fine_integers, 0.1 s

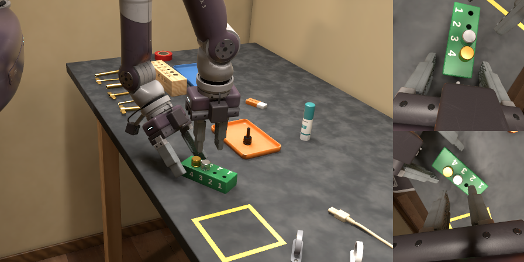R 493 -18 102, 1 12 -99, 100 2 1, 32. L 469 36 25, 43 -50 -75, -75 -66 0, 72. Camera 235 -860 583, 23 86 -46, 97 -24 4
49290,-1754,10205,-21335,-21891,-1455,3152,46884,3631,2549,24448,-11122,9284,7242

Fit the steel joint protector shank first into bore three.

49265,-2010,13485,-21326,-21889,-1396,3152,46274,4380,3970,24455,-11121,9282,7242
